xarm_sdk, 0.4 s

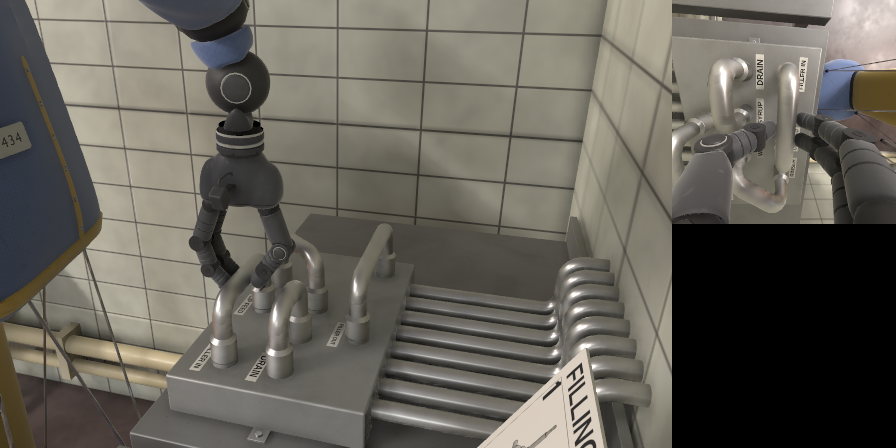R 511 -133 158, -3 1 -100, -98 19 4, 24, tips 0 -21 176, 15 25 178, -15 25 178. Camera 696 -840 550, -7 91 -40, 100 8 0
arm.set_servo_cartesian([511.1, -132.9, 157.9, 177.9, 0.4, -101.1])
arm.set_gripper_position(131)
arm.move_thumb(0.0, -21.2, 176.3)
arm.move_index(15.2, 24.8, 177.8)
arm.move_middle(-15.2, 24.9, 178.0)

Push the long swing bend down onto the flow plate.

arm.set_servo_cartesian([511.6, -133.4, 224.6, 177.9, 0.4, -101.1])
arm.set_gripper_position(308)
arm.move_thumb(0.0, -39.1, 176.3)
arm.move_index(15.2, 38.6, 177.8)
arm.move_middle(-15.2, 38.2, 177.9)
